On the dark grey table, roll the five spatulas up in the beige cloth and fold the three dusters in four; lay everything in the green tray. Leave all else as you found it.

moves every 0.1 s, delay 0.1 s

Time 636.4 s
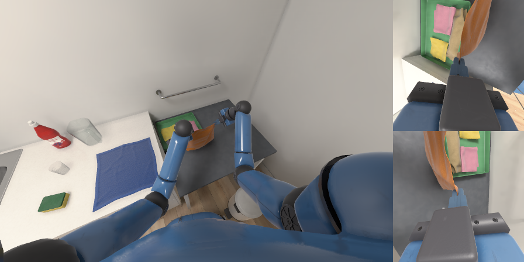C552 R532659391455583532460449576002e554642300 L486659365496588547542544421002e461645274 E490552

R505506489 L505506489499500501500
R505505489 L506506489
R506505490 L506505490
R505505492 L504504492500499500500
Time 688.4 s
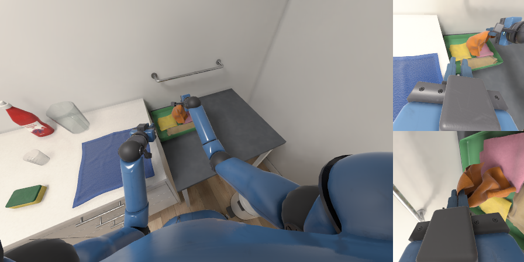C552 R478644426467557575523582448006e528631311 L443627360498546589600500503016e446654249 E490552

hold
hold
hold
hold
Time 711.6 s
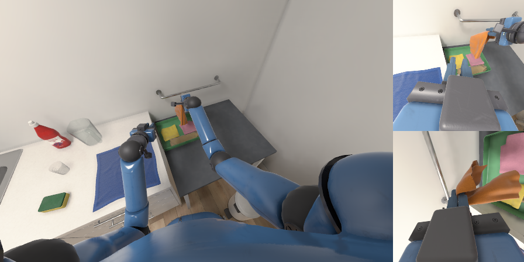C552 R478644426467557575523582448006e528631311 L443627360498546589600500503016e446654249 E490552

hold
hold
hold
hold
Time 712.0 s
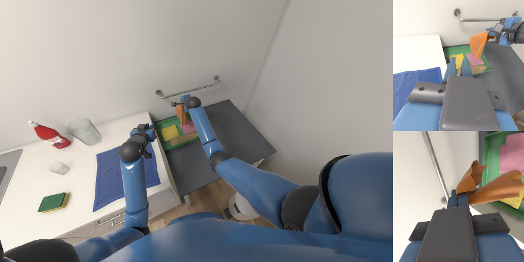C552 R478644426467557575523582447006e528631311 L443627360498546589600500503016e446654248 E490552

hold
R500499500 L500499500
hold
hold
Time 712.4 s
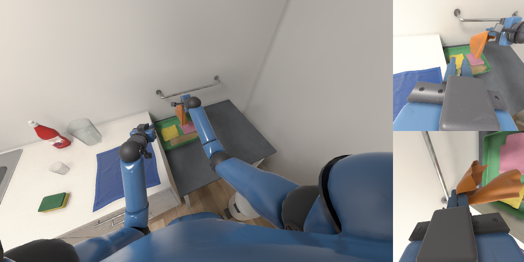C552 R478644426467557575523582448006e528631311 L443627360498546589600500503016e446654249 E490552

hold
hold
hold
hold
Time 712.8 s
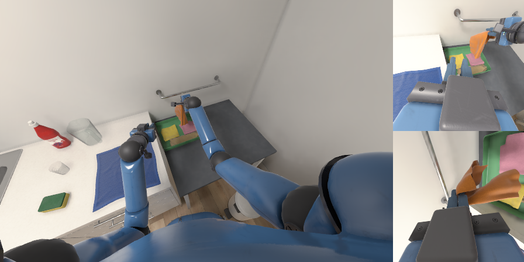C552 R478644426467557575523582448006e528631311 L443627360498546589600500503016e446654249 E490552

hold
hold
hold
hold
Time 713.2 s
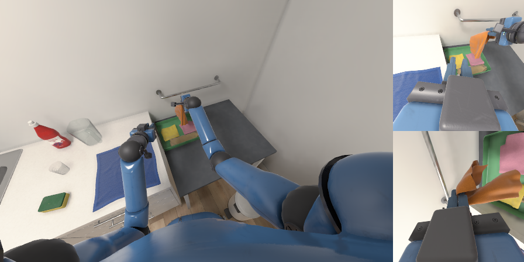C552 R478644426467557575523582448006e528631311 L443627360498546589600500503016e446654249 E490552

hold
hold
hold
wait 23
R501499497499499498500 L500500500500500500534
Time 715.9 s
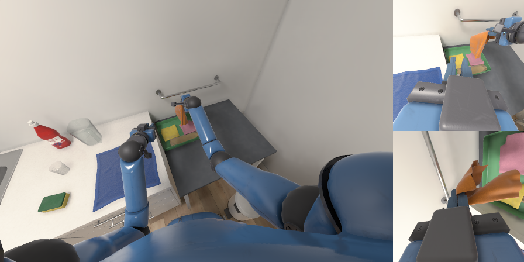C552 R478644426467557575523582448006e528631311 L443627360498546589600500503016e446654249 E490552

R503499494497497495500
R505499492495495491500
R506498490493493489500
R507498490493492488500
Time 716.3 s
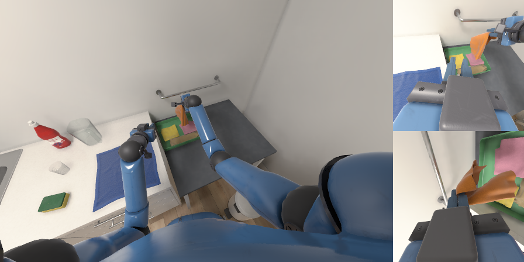C552 R479644424468563571531578445006e528630311 L443627360498546589600500503023e446654249 E490552

R508498491493491488500
R508498491494490488500
R508497491494490489500
R509497492494490489500
